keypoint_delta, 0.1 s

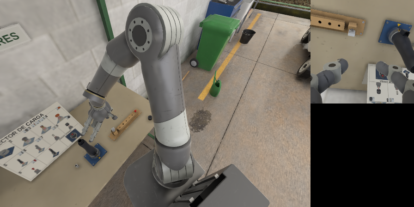R -317 692 392, -22 97 6, -46 -5 -88, 51, tips 0 -38 176, 30 125 157, 0 36 178, -30 122 160. Base. Camera 942, 0 80 60, 100 0 0

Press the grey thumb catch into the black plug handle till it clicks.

R525535517495496512483495509t500499500i500499501m500500500r500504496 B500500500
